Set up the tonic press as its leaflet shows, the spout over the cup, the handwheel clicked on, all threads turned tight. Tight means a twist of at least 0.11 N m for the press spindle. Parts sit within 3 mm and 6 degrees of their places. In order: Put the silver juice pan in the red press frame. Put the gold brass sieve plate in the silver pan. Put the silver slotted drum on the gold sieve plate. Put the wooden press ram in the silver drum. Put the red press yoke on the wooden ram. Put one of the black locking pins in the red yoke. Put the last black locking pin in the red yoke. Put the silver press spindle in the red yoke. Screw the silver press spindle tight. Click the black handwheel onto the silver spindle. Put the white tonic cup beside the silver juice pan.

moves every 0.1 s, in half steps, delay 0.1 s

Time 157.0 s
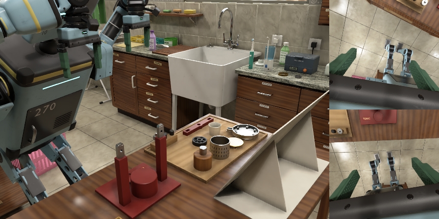C523 R438559461500600500446500416110e380531418 L472560545500600501446500416110e457519618

hold
B503502494
B511507480
B521512463
B530516449
B534519441
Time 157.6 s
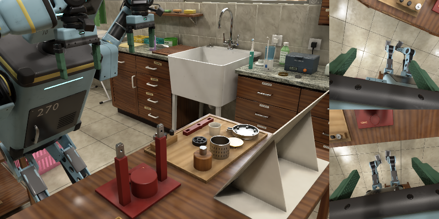C523 R439559453500600500438500422110e377531416 L481560533500600501438500422110e474519608

B534519442
B528516451
B520511465
B509505483
hold
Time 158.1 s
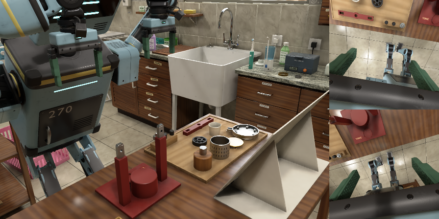C523 R441559440500600500426500432110e373531414 L495560512499600501426500433110e499519588

hold
hold
hold
hold
hold
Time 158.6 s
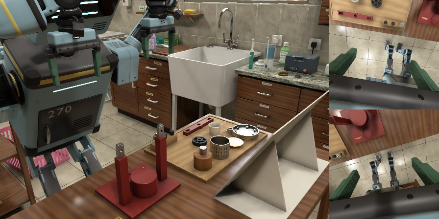C523 R440559441500600500426500432110e372531414 L494560513500600501426500433110e498519588

hold
hold
hold
hold
hold
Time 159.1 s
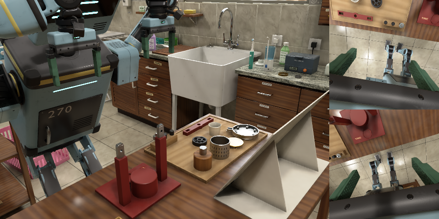C523 R440559441500600500426500432110e373531414 L494560513500600501426500433110e498519588

L506498502
L514496506496498500500
L520494509494496500500e499506518
L526492511494496498500e495504522
L535490515492494498500e497510526
L543490521490494498500e497514532
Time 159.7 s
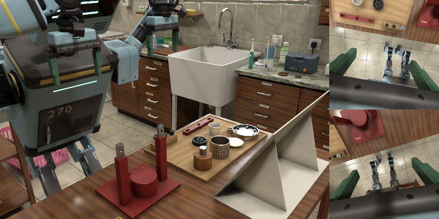C523 R440559441500600500426500432110e372531414 L499558515500600497428498431110e498521593

L549490524490492498500e497518536
L553490530488492500500e497522538
L559492536488492500500e497526542
L563496540486492498500e500530544
L568500544486492498500e502534544
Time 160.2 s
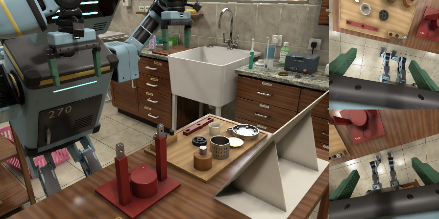C523 R440559441500600500426500432110e372531414 L514556524501599485433490426110e498528604

L570504550486492500500e502540544
L572510554486492500500e502546544
L572518556486492500500e503550542
L572528556486494500500e507554538
L572536554486496502500e509558534
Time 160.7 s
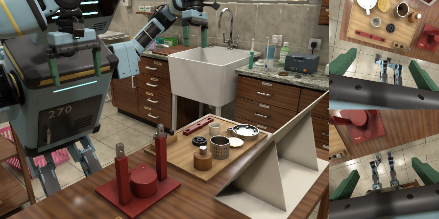C523 R440559441500600500426500432110e372531414 L533559538502596471439478424110e499541616

L570546550488498502500e511560528
L568556544490500502500e515564522
L563564536490502502500e519568515
L559570528492504504500e520566507
L555576518494506504500e522562499
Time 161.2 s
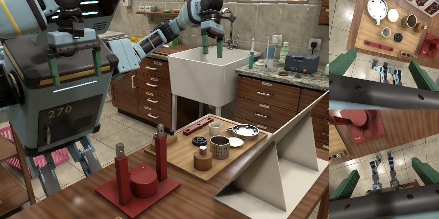C523 R440559441500600500426500432110e372531414 L551574550499592460439467428110e504559621

L548582508496508502500e524562493
L544582496496512502500e528560485
L539582485498516500500e531556477
L533580475502518500500
L529576465504518498500
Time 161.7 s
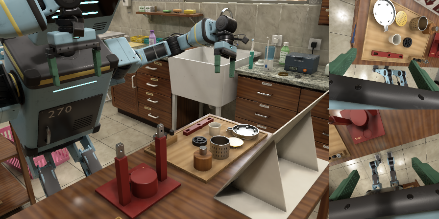C523 R440559441500600500426500432110e373531414 L563596549492590457432463437110e512575616

Re502500500 L525570459504520498500e531536459
L520564455506522496500e531526457
L520560449508526494500e532522449
L518554447508526494500e530518447
L516542449510524492500e526508449
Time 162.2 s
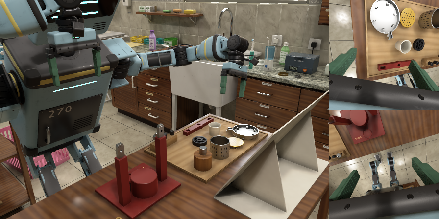C523 R440559441500600500426500432110e373531414 L569614537486592464419468451110e520583603

L512534452512524490500e522504451
L512526456512524488500e520498453
L513520460512522488500e518492455
L513512462512520488500e516490455
L513508466512520488500e513488460
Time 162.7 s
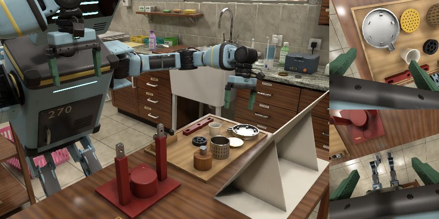C523 R440559441500600500426500432110e373531414 L573622525488597477407481468110e526582590

L513504470512518488500e513486460
L513500476510516490500e511486464
L511498480510514490500e507484472
L511496484510512490500e503486478
L510494486508510492500e503486480
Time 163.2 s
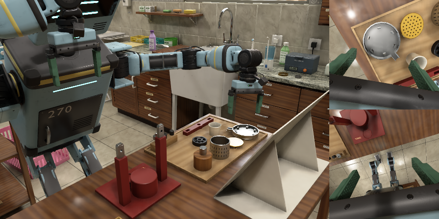C523 R440559441500600500426500432110e373531414 L576622518495599488402493482110e528579582

L508496488506508494500
L506496492506506494500
L506496494504504496500
hold
L500500500500502500500
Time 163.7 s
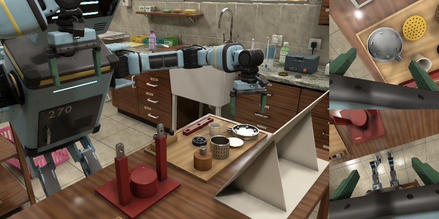C523 R440559441500600500426500432110e373531414 L579621515501600494401500489110e529577577

hold
L500500500
hold
L500502500
L500514498
L500528496
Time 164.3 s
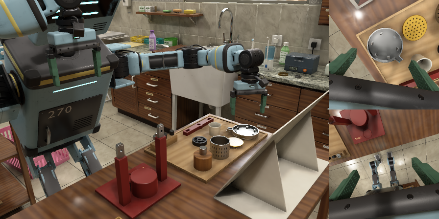C523 R440559441500600500426500432110e373531414 L579622515500600494401500489110e529577577

L498540494500500498500
L496546494
L498540496
L500528498
L500514498
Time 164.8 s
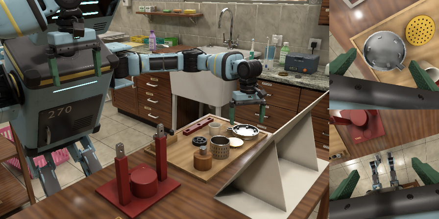C523 R440559441500600500426500432110e373531414 L578632514501600494401501489110e529581578

hold
hold
L500500500500502500500
L500510500e500496500
L498524500
L498530500500502500500
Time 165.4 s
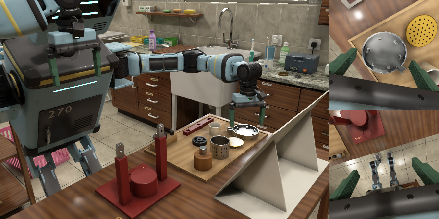C523 R440559441500600500426500432110e373531414 L578634514501600494400501490110e529581578

L498530502
L500526500
L500522500
L500512500
hold
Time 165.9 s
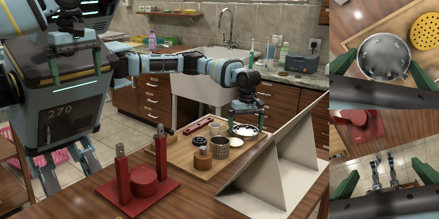C523 R440559441500600500426500432110e373531414 L578641514501600494400500491110e529583578

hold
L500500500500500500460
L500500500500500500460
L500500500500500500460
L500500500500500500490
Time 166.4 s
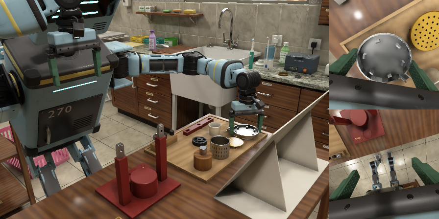C523 R440559441500600500426500432110e373531414 L578642514501600494400500491103e529583578

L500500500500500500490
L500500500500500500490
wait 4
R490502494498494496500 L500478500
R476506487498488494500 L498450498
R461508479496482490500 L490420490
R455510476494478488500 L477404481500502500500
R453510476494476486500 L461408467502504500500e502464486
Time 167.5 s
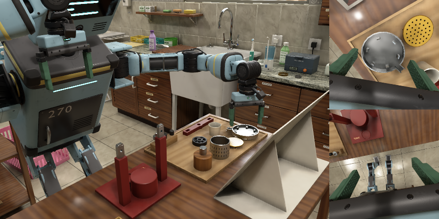C523 R433560437507600497436503423110e363535409 L575626512501600493400501492104e529579577

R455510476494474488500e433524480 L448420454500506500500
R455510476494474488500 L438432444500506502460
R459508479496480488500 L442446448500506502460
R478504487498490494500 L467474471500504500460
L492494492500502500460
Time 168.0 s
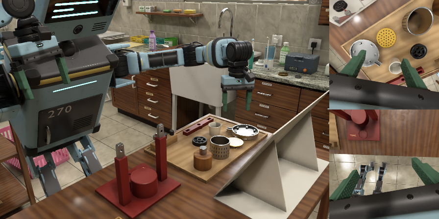C523 R422563431519598495452505412110e348541405 L562610500501600494400501496059e530573572

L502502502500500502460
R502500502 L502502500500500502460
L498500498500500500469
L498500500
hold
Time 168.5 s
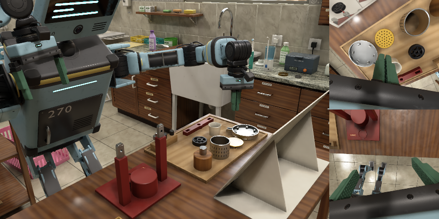C523 R422562431518598495452504412110e348541405 L562610500501600494400501497000e530573571

hold
hold
hold
L514508514500498500540
L533518531500496500540
L552534546500496500540
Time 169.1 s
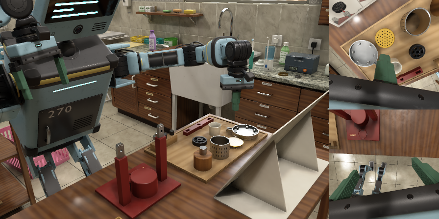C523 R422562431518598495452504412110e348541405 L564611502501600494400501496006e529574573

L562548552500496500540
L554568546500494500540
L539578533500496498540
L519570517500498498540
L506550506500498498539e498512508
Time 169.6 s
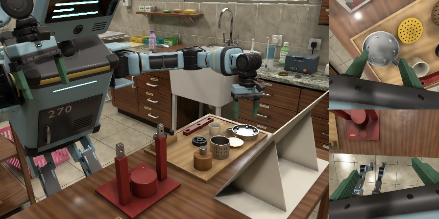C523 R422562431518598495452504412110e348541405 L577628513501600494400500492078e529580578

L500526500e500504502
L500508498500500500500e498498502
hold
L500498500
L500500500
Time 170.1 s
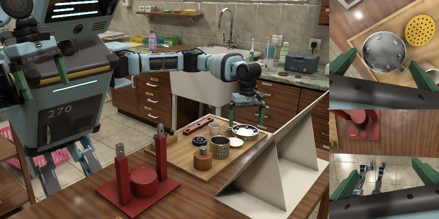C523 R422563431518598495452504412110e348541405 L577633513501600494400501491110e529580578

L500512500
L500524500
L500528500
L500528500
L500526500
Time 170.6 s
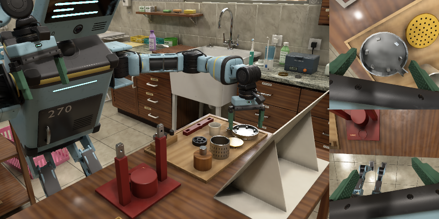C523 R422562431518598495452504412110e348541405 L577638513501600494400501491110e529582578

L500522500
L500512500
hold
hold
L500500500500500500460
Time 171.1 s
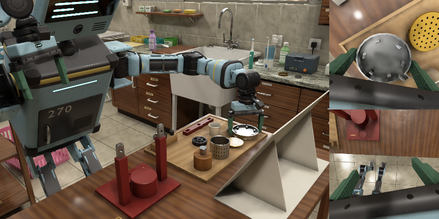C523 R422562431518598495452504412110e348541405 L577642513501600494400501491110e529584578

L500500500500500500460
L500500500500500500460
L500500500500500500490
L500500500500500500490
L500500500500500500490
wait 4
R490502494498494498500 L500478500
R480504489498488494500 L498452498
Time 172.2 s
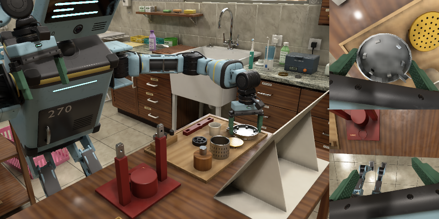C523 R422563431519598495454504411110e347542405 L577640513501600494400501492103e529583578

R465506483496484490500 L490422490
R459508479496480488500 L479404483500502500500
R457508479496478488500 L463404467500504502500
R457508477494476488500 L448416456500506502500e501464482
R457508477494476488500 L436428446500508500500
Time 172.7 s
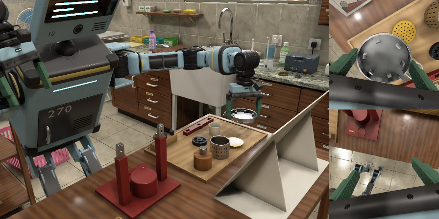C523 R411565425530595495472504404110e332551403 L570618507501600494400500494103e529576575

R455510478496478488500 L430436440500508500500
R457508479496478488500e430536514 L426446435500508502500
R459508479494478488500 L426452435500508502500
R467506485496482490500 L424456435500508500500
R476504489498488494500 L422460433500508500500
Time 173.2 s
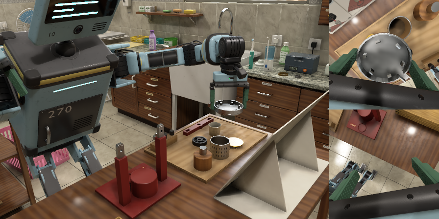C523 R400567420542591498492501400110e316561407 L550603489500600494400500501103e530570564

R488502494 L422464431500508500500e494480444
L422466431500508502500e490476442
R500500500500500500500 L422468431500508502500e488478434
L422470431500508500500e484476433
L422470429498508500500
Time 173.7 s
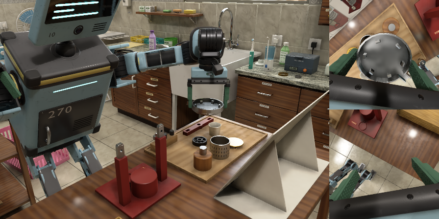C523 R399567419543590498495500400110e314562407 L528594470500600494400500509103e527563547

L422474429500508500500
L420472429500508500500e470478429
L418476429500508500500e462462433
L420480429498508500500e458464433
L420484429498508500500e454478430
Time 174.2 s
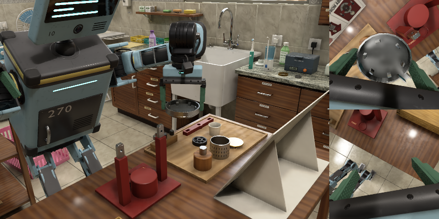C523 R399567419543590498495501400110e314562407 L506588450499600494401500516103e518556526

L419490427500508500500e445482426
L419500427500508500500e443492428
L422510431500508500500e444502434
L430526438500506502500e448506442
L453550458500504500500
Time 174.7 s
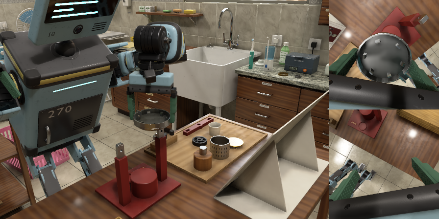C523 R399567419543590498495501400110e314562407 L485590431498600495403500523103e502555507

L473572477
L492586490498502500500
L498586498
L500586500
L500584500
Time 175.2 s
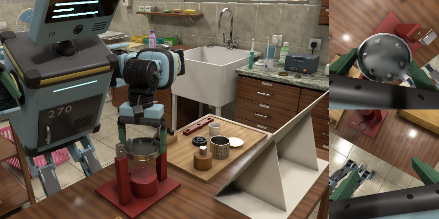C523 R399567419543590498495501400110e314562407 L481610427498600494403500525103e504564504

R500500500 L500570500
L500550502
L502524502
hold
hold
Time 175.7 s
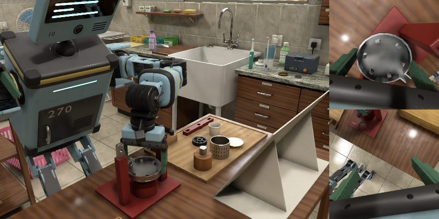C523 R399567419543590498495501400110e314562407 L481624428498600494403500525103e506573505

hold
L498500502
L494502504502498500500
L494504506
L496506504500500498500
L500510502
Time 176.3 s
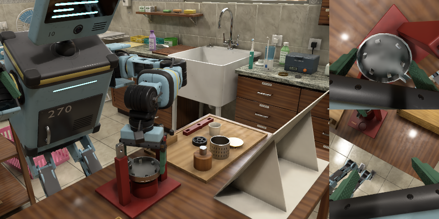C523 R399567419543590498495501400110e314562407 L480626428499600494403500524103e506574505

L500512502
L498512502
L498512500
hold
L500500500
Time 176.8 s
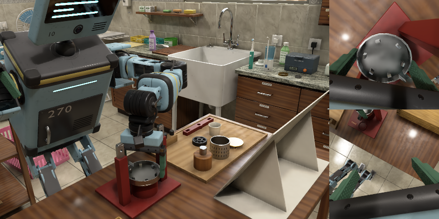C523 R399567419543590498495501400110e314562407 L480629429499600494403501524104e506576505

hold
hold
L500502500500500500510
hold
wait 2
L500488500
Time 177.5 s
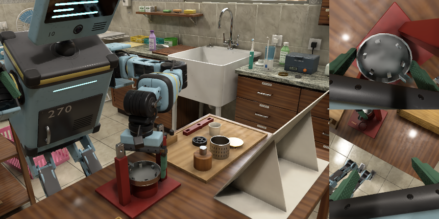C523 R399567419543590498495501400110e314562407 L480629429499600494403501524110e506576505

L500468500
L500442500
L500420500
L500404500e490446496
L500398500e484444497
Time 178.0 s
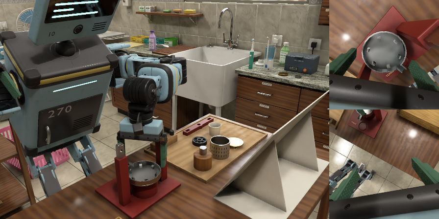C523 R399567419543590498495501400110e314562407 L480615428499600494403501524110e505567505

L508400508e488444502
L525410521502504500500
L547428536502508500500
L564458554502510500500
L576482563500512500474
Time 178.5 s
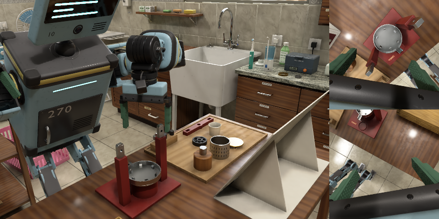C523 R399567419543590498495501400110e314562407 L488591434499600495404501528110e508557511

L580494565502514500500e550502566
L580506565502512500500e546506562
L578514563502512498500e544516569
L578522563502512498500e540522565
L578528563504512500500e534520565
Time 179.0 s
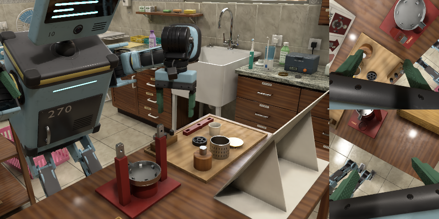C523 R399567419543590498495501400110e314562407 L509592452499600496408501540084e521560530

L578530563502512500500
L576532561502512498500
L576534561502512498500
L576536561502512500500
L574536559502512500500e514516560
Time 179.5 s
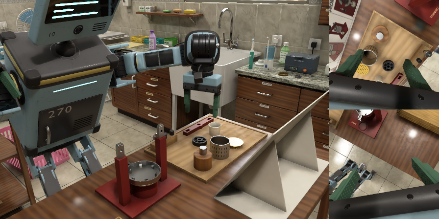C523 R399567419543590498495501400110e314563407 L531601470499600498413501550084e528567547

L574540559502512498500
L572544560502512498500
L570552556502510498500
L568558552502510498500
L562566550502510500500
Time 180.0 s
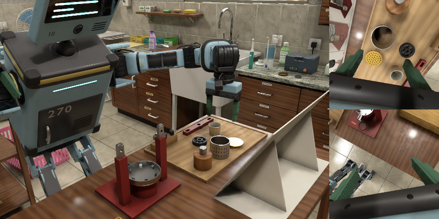C523 R399567419543590498495501400110e314562407 L550613486500600500420500560084e530573560

L554574544502508500500
L541580533500506498500e501524526
L527574521500504498500
L512556512
L504534504
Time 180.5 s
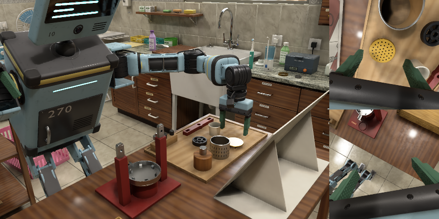C523 R399567419543590498495501400110e314562407 L562633495500600501424500565084e530580566

L502514500
hold
hold
hold
L500512498
L502526496
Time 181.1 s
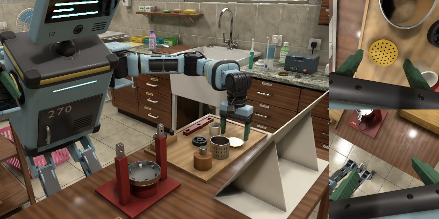C523 R399567419543590498495501400110e314562407 L562636496500600501424500565084e530582566

L502530498
L500524500
L500514500
L500504500
hold
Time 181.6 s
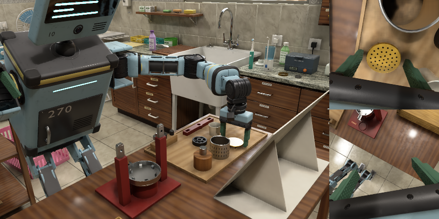C523 R399567419543590498495501400110e314562407 L562642495500600501424500565084e530584565

L500500500500500500460
L500500500500500500460
L500500500500500500460
L500500500500500500460
L500500500500500500490
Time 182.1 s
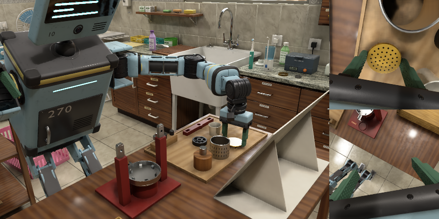C523 R399567419543590498495501400110e314562407 L562642495500600501424500565068e530584565

L500500500500500500490
L500500500500500500490
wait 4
L500478500
L498452498
L492424492
L482410487e500462492
L465408473e499458482
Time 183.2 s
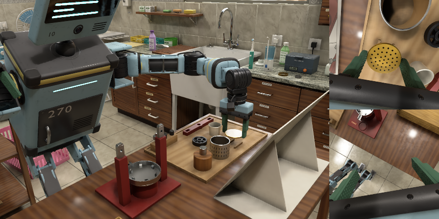C523 R399567419543590498495501400110e314562407 L560627494500600500424500564068e530578565

L451416462
L440428452
L434436446500502502500
L428444442
L426452441e490474446
